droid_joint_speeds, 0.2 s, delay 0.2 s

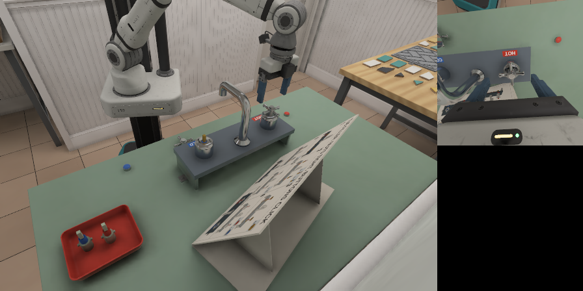R joints -51 37 67 0 76 27, 462 498 1015, 1 0 -100, -42 91 0, 90. Torso joints 421. Camera 1096 201 1414, -72 15 -68, 16 99 5

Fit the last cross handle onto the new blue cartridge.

[0.06, -0.58, 0.58, 0.00, 0.00, -0.06, 0.18, 0.000]
